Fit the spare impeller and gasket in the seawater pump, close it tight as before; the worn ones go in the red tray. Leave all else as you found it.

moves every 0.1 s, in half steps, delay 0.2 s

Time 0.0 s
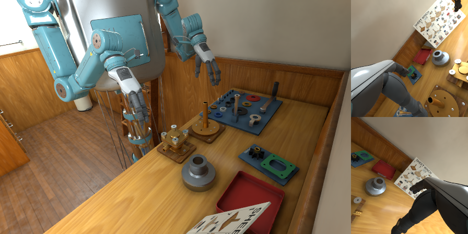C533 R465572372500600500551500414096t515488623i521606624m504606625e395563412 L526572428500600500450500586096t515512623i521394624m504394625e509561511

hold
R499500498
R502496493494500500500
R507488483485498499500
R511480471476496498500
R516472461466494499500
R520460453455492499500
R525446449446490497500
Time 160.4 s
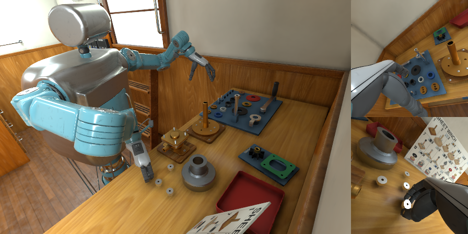C533 R462637365500600500537500407028t514524624i524567625m506568625e458556326 L527591480500600500405500531096t515512623i521394624m504394625e471582541

Rt501500500
hold
hold
R501490502
R501478502
R505460507
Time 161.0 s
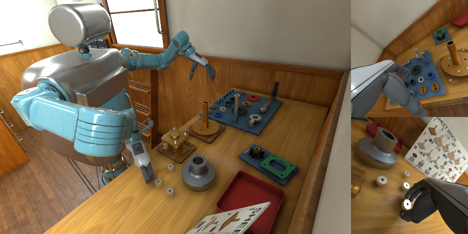C533 R462636365500600500537500407033t515522624i524570625m507571625e458555326 L527591480500600500405500531096t515512623i521394624m504394625e471582541

R508452512e501454510
R511458513e503448516
R509472514e504460518
R505486509e503482514
Re501494504
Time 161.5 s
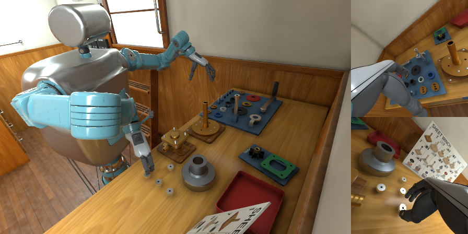C533 R464626367500600500537500407033t515522624i524570625m507571625e458547328 L527591480500600500405500531096t515512623i521394624m504394625e472582541

hold
hold
Ri500501500
Rt500497501i499506502m499496498
Rt500486502i497517502m498484487
Rt500474501i496526501m499475469
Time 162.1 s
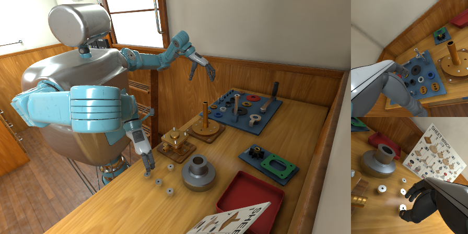C533 R464625368500600500537500407033t515522624i524571625m507571625e458544329 L527591480500600500405500531096t515512623i521394624m504394625e472582541

Rt501471498i495527497m500478461
Rt501479497i494518496m501490469
Rt500489497m501498481
Rm501500491
Rm500500495
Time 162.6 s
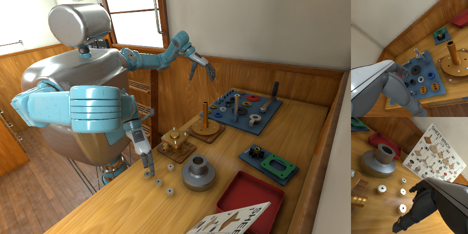C533 R464625368500600500537500407068t515490624i517603625m506543581e458544329 L527591480500600500405500531096t515512623i521394624m504394625e472582541

R503498501t500507501i500497501m500500498
R510490511500496500500t500513502i499492502
R520480527500490500500t500515500i499489501
R538464550500480500500t500512495i500488500
R554450570500470500500t500511489i500489494
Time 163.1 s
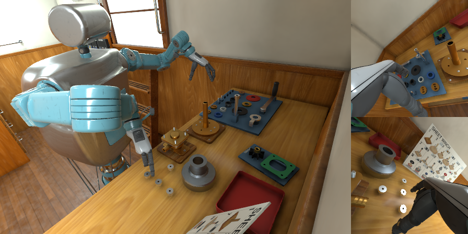C533 R466624370500600500539501408060t515497625i515600625m506543575e459543331 L527591480500600500405500531096t515512623i521394624m504394625e472582541

R562446582500466500500t501511484i500488487
R566454587500464500500t501508489i501489487
R566474587500464500500t500505500i501492495m500500499
R562494582502466499500t500500498i500501498m500500499
R546512560502476499500t499500499i499501500
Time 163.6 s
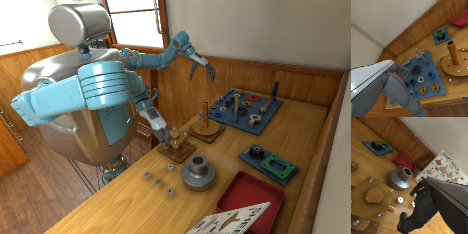C533 R481612390499600500563500423032t516515609i516579613m506543575e463536345 L527591480500600500405500531096t515512623i521394624m504394625e472582541

R527522535501484497500t500508496i501492497m500500498
R511520513t500500498i500500497m500500501
R503512503t500501500i500498499m500500501
R502506499500498500500t501507498i501493497m500500498
R500502500t500499500i500501500m500500501
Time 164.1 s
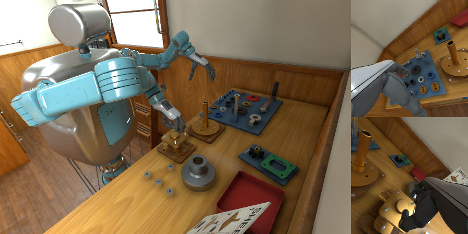C533 R489615401500600500575500434026t516518608i516576610m506543574e465539351 L527591480500600500405500531096t515512623i521394624m504394625e472582541

Rt500505498i500496498m500500499
Rt500494499i500506498m500500502
Ri500504498
Rt500495500m500500501
hold
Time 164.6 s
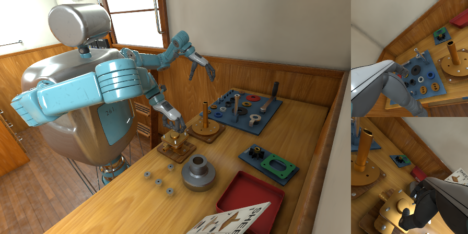C533 R490616401500600500576500435025t516519607i516575608m506543574e465539351 L527591480500600500405500531096t515512623i521394624m504394625e472582541

hold
R500506500
R501514497
R501524497
R501532497
R499530498
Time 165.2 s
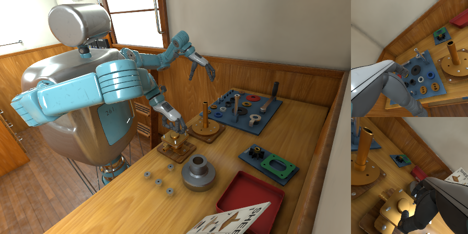C533 R490618401499600500576500435030t516516607i516578607m506543574e466541351 L527591480500600500405500531096t515512623i521394624m504394625e472582541

R499524498
R500516500
R500510500
hold
hold
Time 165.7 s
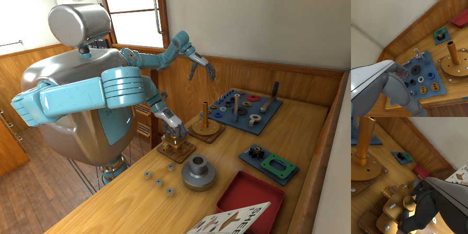C533 R490623400500600500576500435029t516516607i516578607m506543574e467544352 L527591480500600500405500531096t515512623i521394624m504394625e471582541

Rt500502500i500497501
Rt501505500i501495501
hold
Rt500501500i500499500
Rt500504499i500497499m500500499
Ri500496499m500500498
Rt501505499m500500497
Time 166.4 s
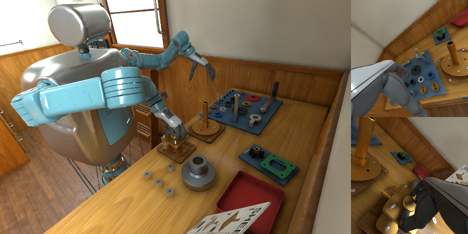C533 R490624400500600500576500435026t516518607i517575607m506543574e467544352 L527591480500600500405500531096t515512623i521394624m504394625e471582541

Rt501505499i501496499m500500497
Rt501506499
Rt501506499i501496499m500500498
Rt500507499i500495499
Rt501508499i501494499
Ri501493499m500500499
Rt501509498
Ri501492498m500500499
hold
